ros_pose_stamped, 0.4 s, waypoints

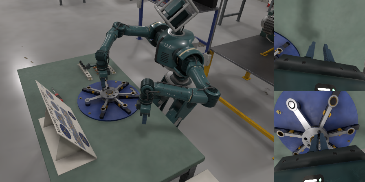R 527 23 105, 1 0 -100, -9 -100 0, 8. L 406 429 140, 0 0 -100, 42 91 0, 28. Base. Camera 765 1191 955, -30 -74 -60, -94 34 4
right_pose: {position: {x: 0.5273, y: 0.0225, z: 0.1046}, orientation: {x: -0.999, y: 0.043, z: -0.003, w: 0.001}}
right_gripper: {position: 0.0079}
left_pose: {position: {x: 0.4059, y: 0.4292, z: 0.1396}, orientation: {x: -0.214, y: -0.977, z: 0.001, w: 0.001}}
left_gripper: {position: 0.0277}
base: {forward: 0.0000, left: 0.0000, turn_left: 0.000}

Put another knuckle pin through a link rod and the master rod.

right_pose: {position: {x: 0.5273, y: 0.0226, z: 0.0946}, orientation: {x: -0.999, y: 0.043, z: -0.004, w: -0.001}}
right_gripper: {position: 0.0000}
left_pose: {position: {x: 0.4057, y: 0.4283, z: 0.1397}, orientation: {x: -0.214, y: -0.977, z: 0.001, w: 0.000}}
base: {forward: -0.0001, left: 0.0002, turn_left: 0.000}
